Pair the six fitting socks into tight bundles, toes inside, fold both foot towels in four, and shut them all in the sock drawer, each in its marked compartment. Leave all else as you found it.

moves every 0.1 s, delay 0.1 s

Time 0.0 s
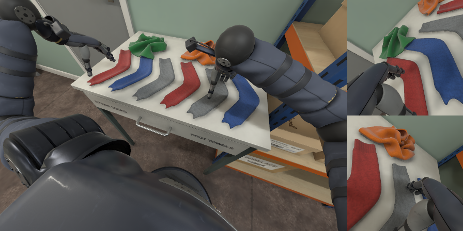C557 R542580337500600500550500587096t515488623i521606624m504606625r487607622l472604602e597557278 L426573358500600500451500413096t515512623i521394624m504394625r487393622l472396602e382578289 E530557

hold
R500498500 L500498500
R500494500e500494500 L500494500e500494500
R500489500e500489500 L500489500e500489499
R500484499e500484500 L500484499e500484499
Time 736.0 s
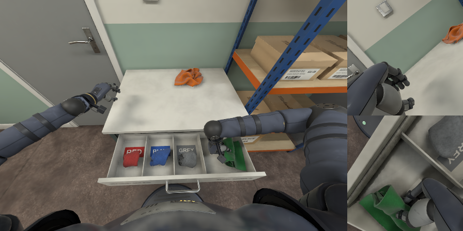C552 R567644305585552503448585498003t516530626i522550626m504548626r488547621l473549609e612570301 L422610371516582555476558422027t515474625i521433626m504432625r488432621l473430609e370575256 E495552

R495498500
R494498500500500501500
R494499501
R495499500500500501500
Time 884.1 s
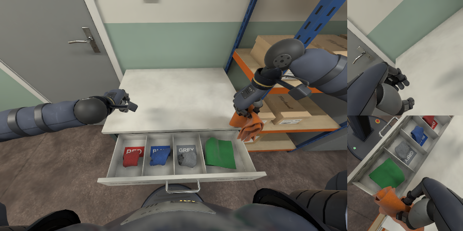C552 R579591320559581502419559497005t515529625i521548625m508549626r487547622l472549609e632549276 L447599341498595531506531405027t515474624i521433625m504432625r488432622l472431609e374556272 E495552

R520505488500500494500
R519505489500500494500
R519506490500500494500
R518506490500500494500
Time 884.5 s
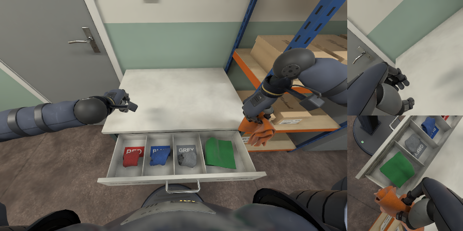C552 R588593315565576502424565497005t515529625i521548625m508549625r487547622l472549609e635550269 L447599341498595531506531405027t515474624i521433625m504432625r488432622l472431609e374556272 E495552

R517506491500500494500
R517507491500499495500
R516507492500500495500
R515507493500500495500
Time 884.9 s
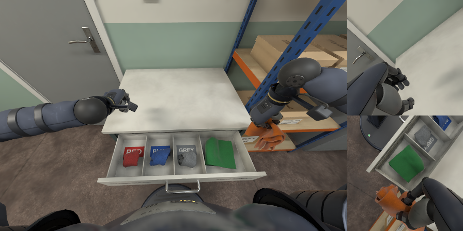C552 R596596311571571503430571497005t515529625i521548625m508549625r487547622l472549609e637551262 L447599341498595531506531405027t515474624i521433625m504432625r488432622l472431609e374556272 E495552

R514508495500500494500
R513509495500500494500
R512511495500500494500
R511512496501500493500
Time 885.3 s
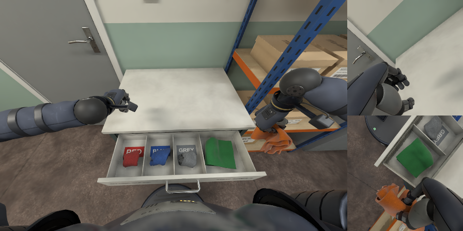C552 R602599308576564503436576497005t515529625i521548625m508548625r487547622l472549609e638552258 L447599340498595531506531405027t515474624i521433625m504432625r488432622l472431609e374556272 E495552

R511514496501500493500
R510514496500500494500
R510515497500500494500
R509515498500499494500
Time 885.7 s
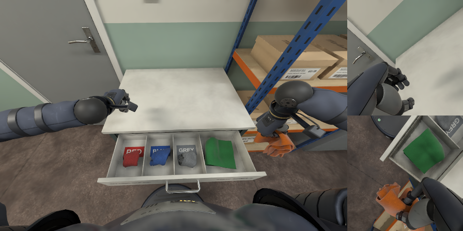C552 R607605307582557503443582498005t515528625i521548625m508548625r487547622l472549609e639553257 L447599341498595531506531405027t515474624i521433625m504432625r488432622l472431609e374556272 E495552

R508515498500499495500
R507514498500500495500
R505508498
hold
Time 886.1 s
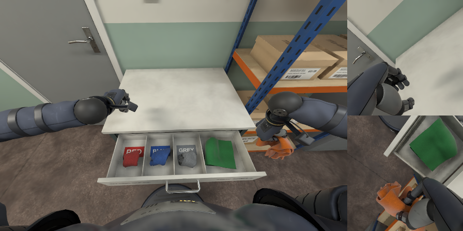C552 R611612306586550503450586497005t515528625i521548625m508548625r487547622l472549609e639554257 L447599341498595531506531405027t515474624i521433625m504432625r488432622l472431609e374556272 E495552

R500500500
hold
hold
hold
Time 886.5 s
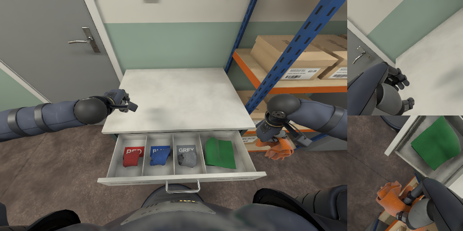C552 R611612306586550503450586497005t515528625i521548625m508548625r487547622l472549609e639554257 L447599341498595531506531405027t515474624i521433625m504432625r488432622l472431609e374556272 E495552

hold
hold
hold
hold
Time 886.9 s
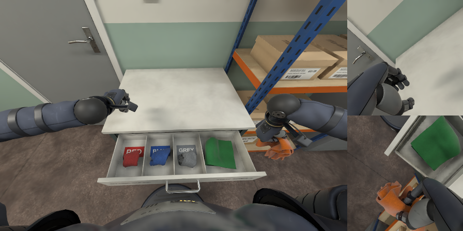C552 R611612306586551503450586497005t515528625i521548625m508548625r487547622l472549609e639554257 L447599341498595531506531405027t515474624i521433625m504432625r488432622l472431609e374556272 E495552

hold
R499504500501500499500
R498508500501500498500
R497510500500500498500
R497510500500500498500
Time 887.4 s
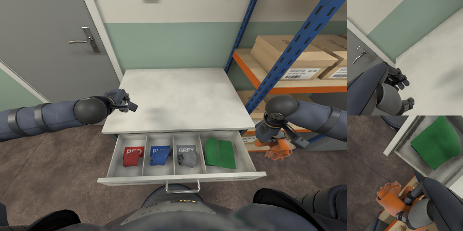C552 R611614306587549504451587498005t515528625i521548625m508548625r487547622l472549609e638554258 L447599341498595531506531405027t515474624i521433625m504432625r488432622l472431609e374556272 E495552

R497510499500500498500
R496510499500500498500e499499510
R495508500501500497500
R494507500
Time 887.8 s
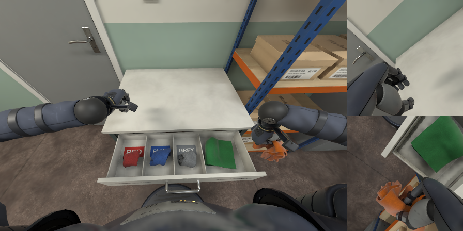C552 R609619306588547503453588498005t515528625i521548625m508548625r487547622l472549609e637555262 L447600341498595531506531405027t515474624i521433625m504432625r488432622l472431609e374556272 E495552

R494506499500499498500
R493504500
R492503500500500499500
R490503499
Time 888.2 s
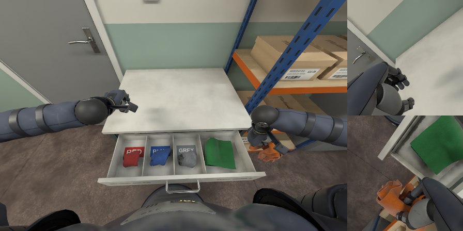C552 R606621306589545504455590499005t515528625i521548625m508548625r487547622l472549609e636556266 L447600341498595531506531405027t515474624i521433625m504432625r488432622l472431609e374557272 E495552

R489503499500500499500
R488503499500500498500
R486502500
R486502500
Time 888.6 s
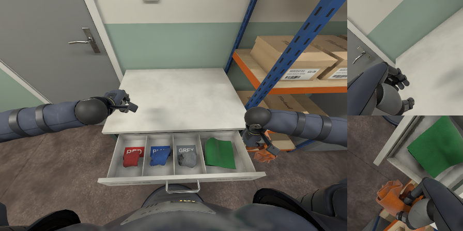C552 R601623306590543504457590499004t515528625i521548625m508548625r487547622l472549609e634558273 L447600341498595531506531405027t515474624i521433625m504432625r488432622l472431609e374557272 E495552

R486502499500500499500
R485502499500500498500
R485502500
R486503500
